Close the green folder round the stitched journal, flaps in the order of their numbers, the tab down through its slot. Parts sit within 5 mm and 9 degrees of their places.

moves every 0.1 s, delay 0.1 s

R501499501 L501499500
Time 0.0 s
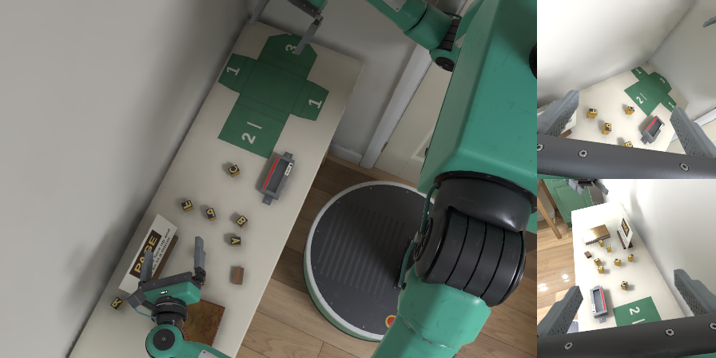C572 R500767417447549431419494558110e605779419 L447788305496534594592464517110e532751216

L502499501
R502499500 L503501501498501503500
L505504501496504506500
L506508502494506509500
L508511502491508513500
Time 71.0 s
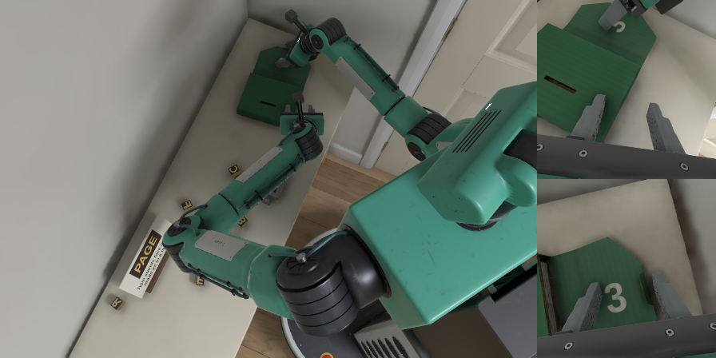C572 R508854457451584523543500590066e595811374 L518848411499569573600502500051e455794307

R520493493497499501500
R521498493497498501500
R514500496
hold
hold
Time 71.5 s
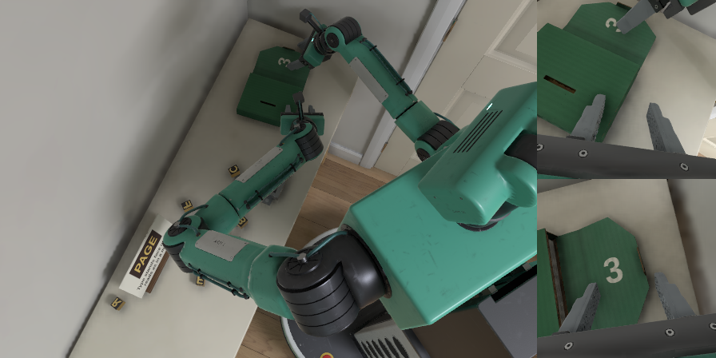C572 R517851454449584519541504591066e601814371 L518848411499569573600502500051e455793307

hold
R500507498e502499502
R499512496
R499509494
R498500492
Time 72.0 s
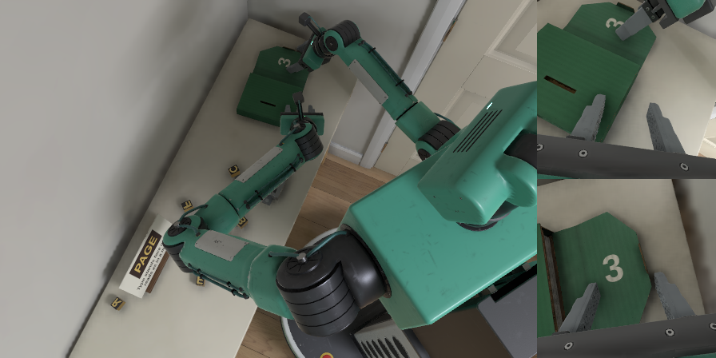C572 R516854453449584519541504591066e602814371 L518848411499569573600502500051e455793307

R498489492
R497480489499500500500
R495476484
R493475480e490502487
R492479476e484502479
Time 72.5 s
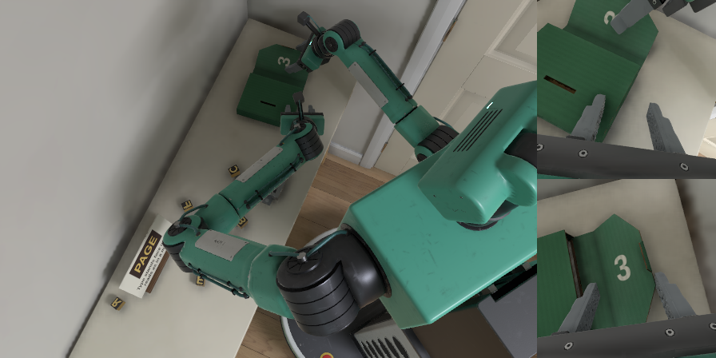C572 R515845449450584520542503591067e601814368 L518848411499569573600502500051e455793307

R492484476499499500474
R496493482502494500500
R500502490504489499500
R502504497
R501501500500497500500
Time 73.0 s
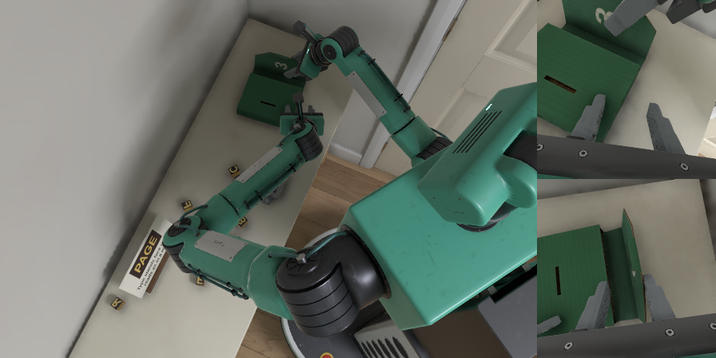C572 R513841440449584518533500594041e599816361 L518848411499569573600502500051e455793307

R500500499500499500500
R500499499500500500460
hold
hold
hold
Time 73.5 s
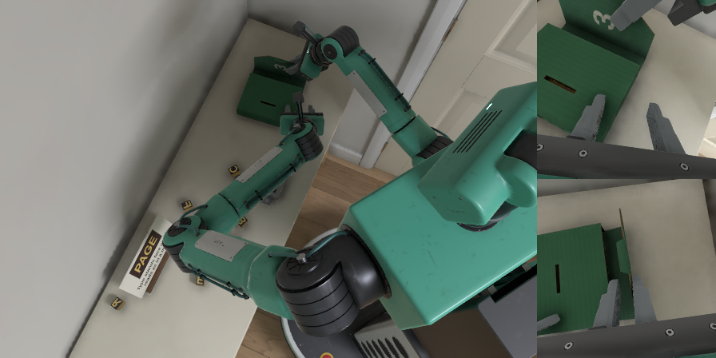C572 R513841440448584517532500595005e600816362 L518848411499569573600502500051e455793307

R500499498
R499493494
R497487489
R496486485
R495489482
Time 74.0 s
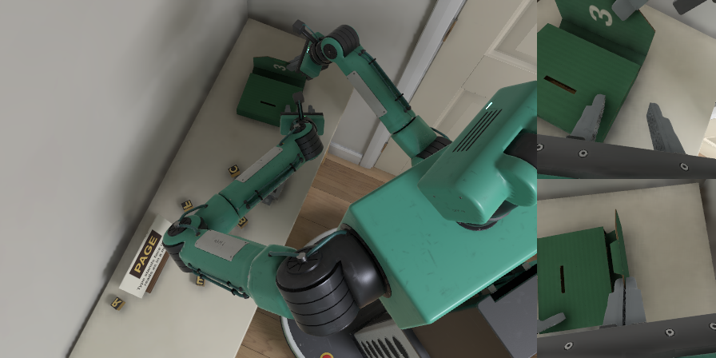C572 R512837438449584519532498595001e599816361 L518848411499569573600502500051e455793307

R495495482
R495498483
R497500488
R499501495
hold
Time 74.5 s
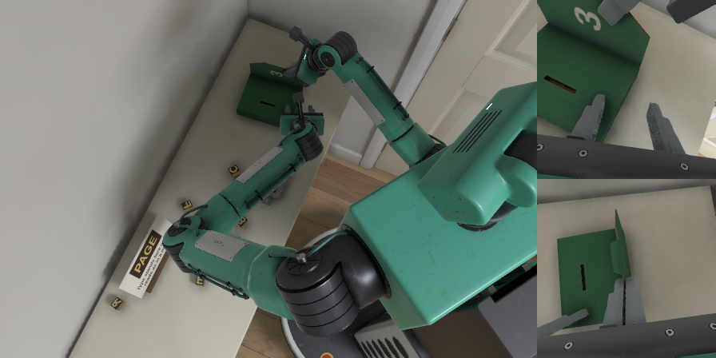C572 R510835432449584519532498595001e598816357 L518848411499569573600502500051e455793307

hold
R500501497498500501517
hold
hold
hold
R503491502
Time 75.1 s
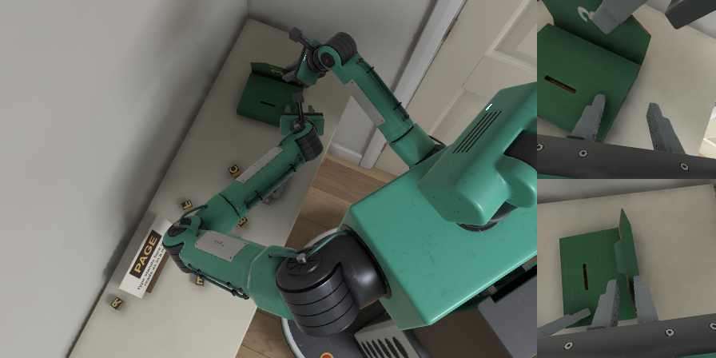C572 R510835431448584518532499595018e598816356 L518848411499569573600502500051e455793307

R508476507e499497512
R511473521502499499482e501495524
R512482540507496497500
R510497550510494496500
R509511548511495496500
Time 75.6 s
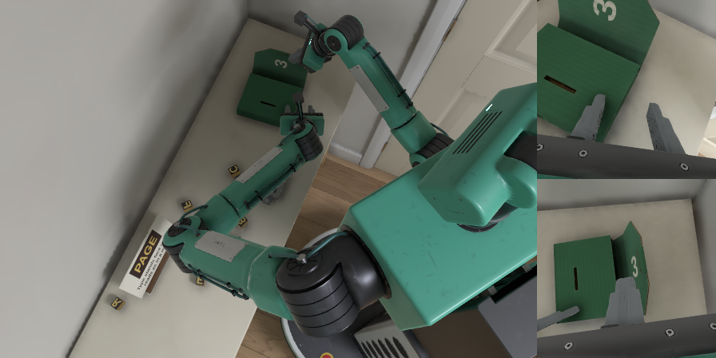C572 R514826441450584520529495595000e598814366 L518848411499569573600502500051e455793307

R506526536508497497500
R501538522504498499500e506498509
R494538502499498501500e502500501
R488527478493496502500
R486514467492493502500
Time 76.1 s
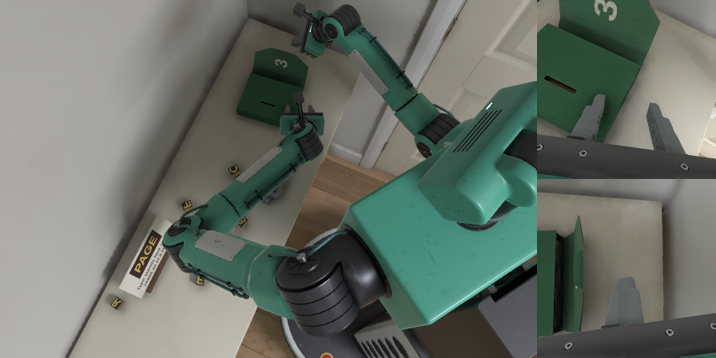C572 R515840457451584525522484596000e601812374 L518848411499569573600502500051e455793307

R489505472494492501500
R493501480496491501500
R494500482496491501500
R493499481496489501500
R492498477496485501500
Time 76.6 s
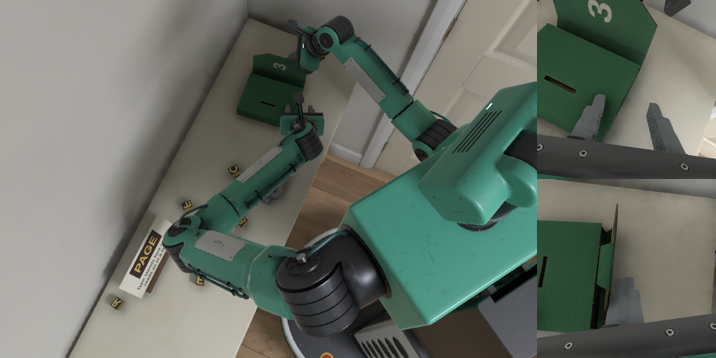C572 R509844444447584508508495600000e600813371 L518848411499569573600502500051e455793307

R492499476497482500500
R493501478498482500500
R494503482499482500500
R496505486500481499500
R498507492501483498500
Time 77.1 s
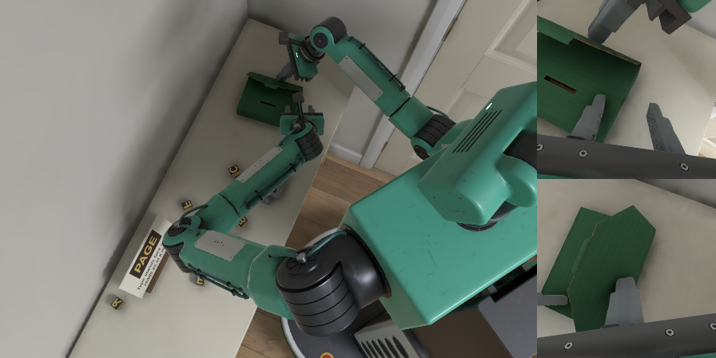C572 R505844432447584487477500597000e599811374 L518848411499569573600502500051e455793307

R499508497501486498500
R500506500501491498500
R501503501500496499500
hold
hold
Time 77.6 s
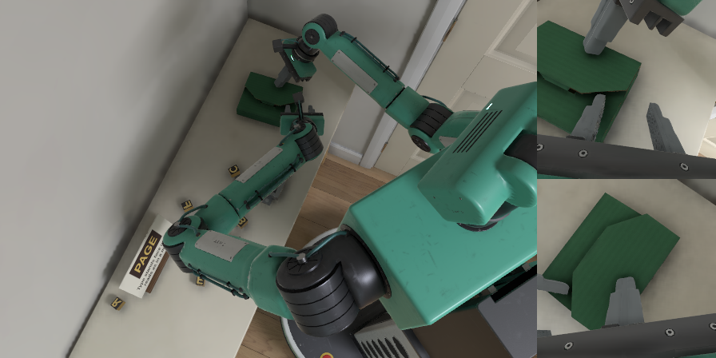C572 R504847430454586477455500589000e597808380 L518848411499569573600502500051e455793307

hold
hold
R501501502
hold
R501501502
R501501502
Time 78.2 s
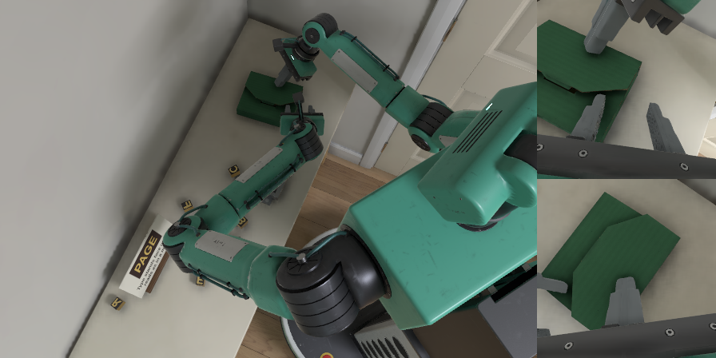C572 R504847431454586477455500589000e597808380 L518848411499569573600502500051e455793307

hold
hold
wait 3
R501501500
R501502500
hold
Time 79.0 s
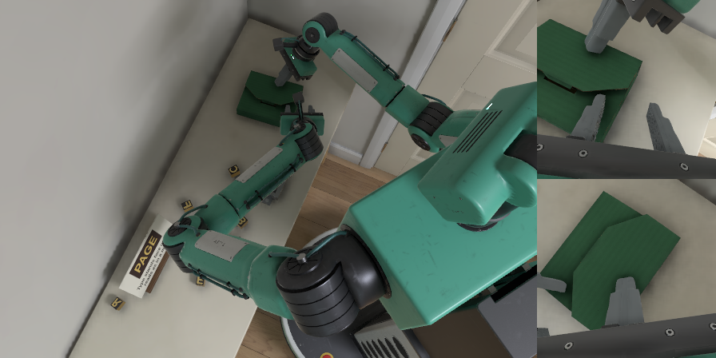C572 R504848431454586477455500589000e597808380 L518848411499569573600502500051e455793307

hold
hold
R500502499
R500503499
R500504499
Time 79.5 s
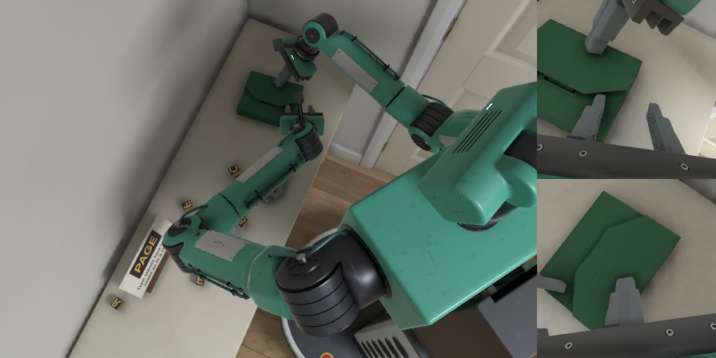C572 R504848431454586477455500589000e597808380 L518848411499569573600502500051e455793307

hold
R500498499e502499503
R500491499
R501490500
hold
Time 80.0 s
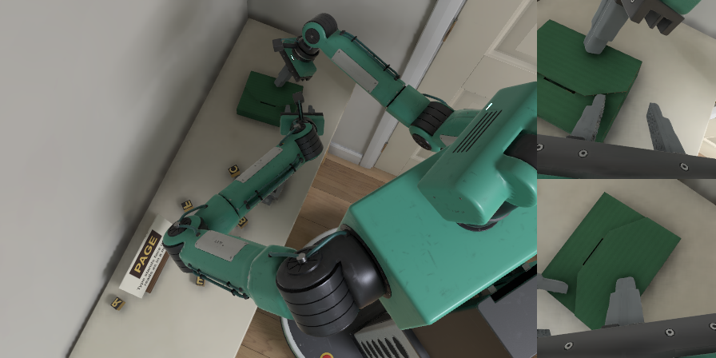C572 R504847431454586477456500590000e598808381 L518848411499569573600502500051e455793307

hold
R500499500
R500498500 L500503499
R500490500 L500497498
R502479499500500500540 L498492496
R510469496500500500540 L491491493500506499500
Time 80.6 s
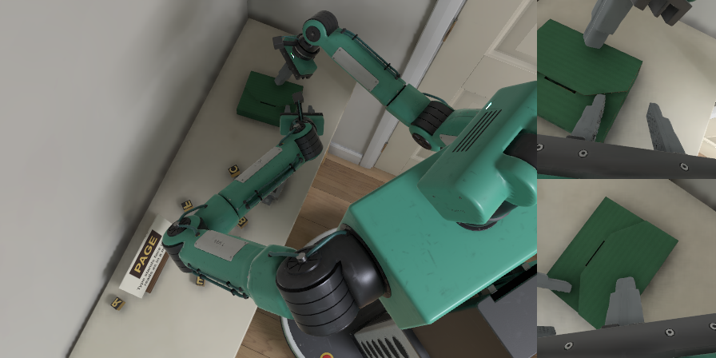C572 R504844431454586477456500590000e597808381 L518848411499569572600502500051e455793306

R518463493500501501540 L482495487501512499500
R521467491498505505540 L471498483502515499500
R519472492497509509540 L464499481502515499500
R518477493496511510526 L464499483501515499500
R517480494496511511528 L469502486501514499500
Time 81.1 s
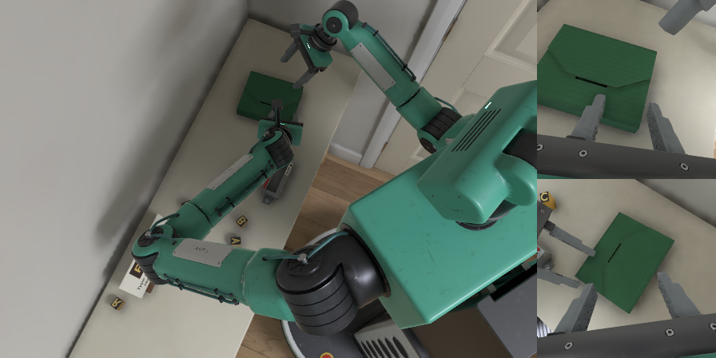C572 R512827428446582479463499593082e604812377 L506846404515568572598501480051e440781298

R515484496496511511500 L476514491501509500500
R512487497496510510500 L485524495
R507493498497506506500 L495520502
R502498499499502503500 L502511508
L505504511e506505511
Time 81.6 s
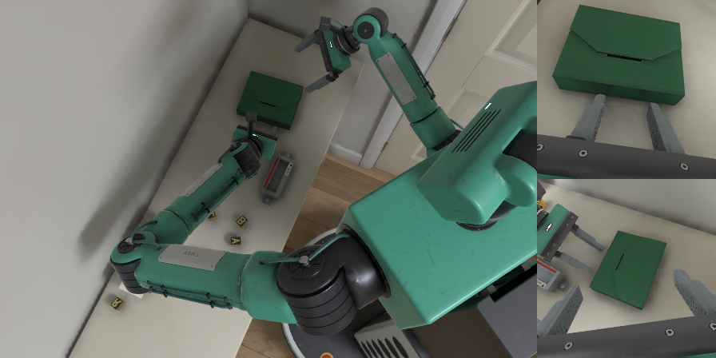C572 R519819426430570486480500598110e609816366 L495854401525567570594500466051e434775294

R501500499 L504501511e505503511
L504499509e504501510
L504498507e503500509
Le501500506
hold
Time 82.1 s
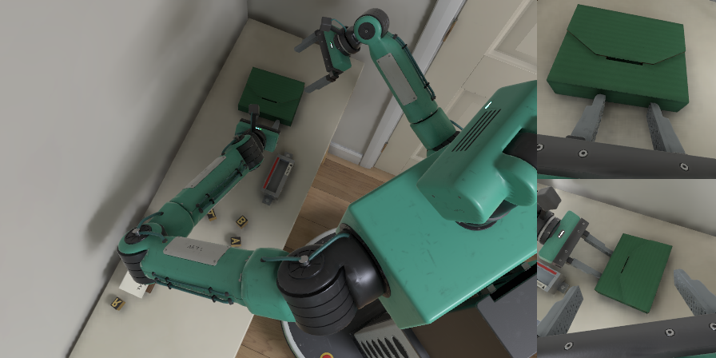C572 R519819426429569486480500598110e609817365 L496855406525567570594500467051e436776299

L501499500
hold
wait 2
L501500499
L502500499
R502499499
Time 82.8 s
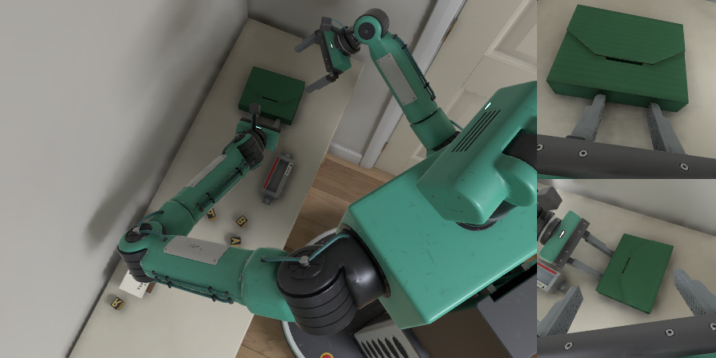C572 R519819426429569486480500598110e609817365 L497855406525567570594500467051e436776299

hold
hold
hold
L499496494500500500516
L497489488500500500540
L499476482500500500540
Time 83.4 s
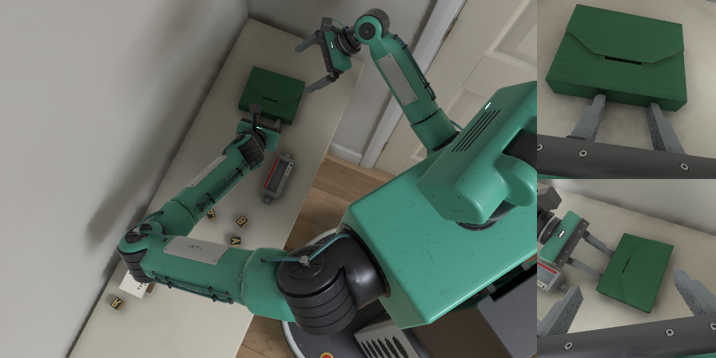C572 R519819426429569486480500598110e609817365 L497854405525567570594500467057e436776298

L504465480500499500524
L508465484500493500500
L510470488500488500500e504511485
L512475490500485500500
L512477491500484500505
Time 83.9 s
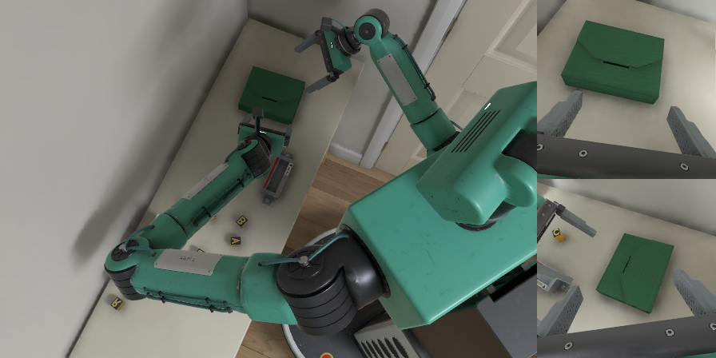C572 R519819426429569486480500598110e609817365 L499839397518567572597500476102e432774290

L512480492500484500500
L512483493500484500503
L509487494501484500500
L507490494501485500500
L504494496500491500500
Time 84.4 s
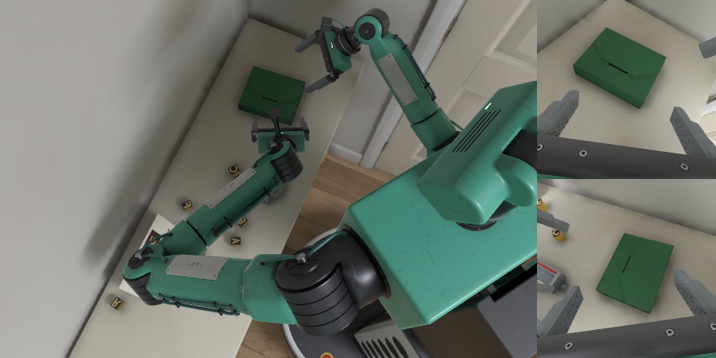C572 R519819426429569486480500598110e609817365 L504829393496567574600500506110e439784289

L502497499
hold
hold
hold
hold
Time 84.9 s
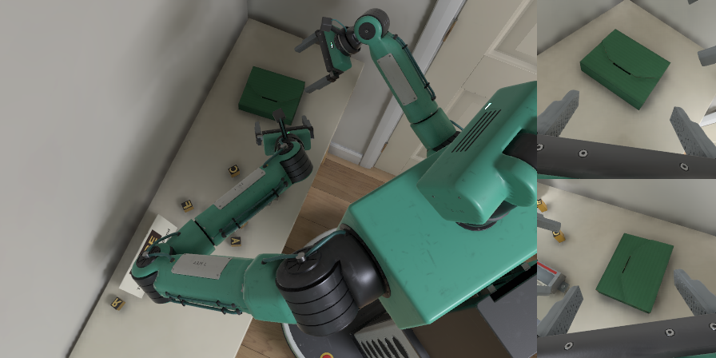C572 R519819426429569486480500598110e609817365 L505827392490567573599500514110e442786290

hold
hold
hold
hold
hold
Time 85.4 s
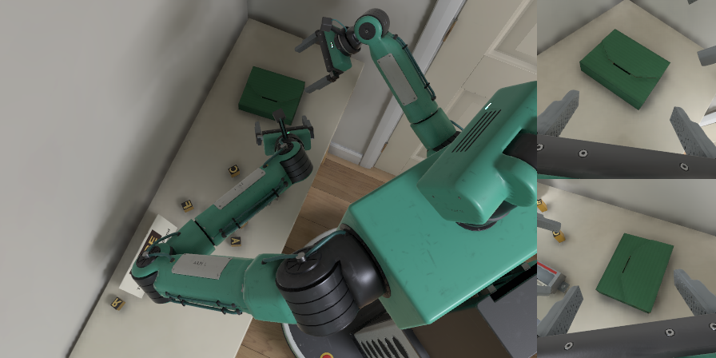C572 R519819426429569486480500598110e609817365 L505827392490567573599500514110e442786290

hold
hold
hold
hold
hold
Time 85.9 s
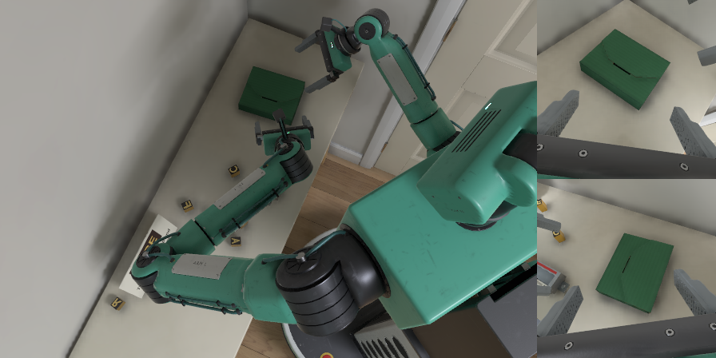C572 R519819426429569486480500598110e609817365 L505827392490567573599500514110e442786290

done
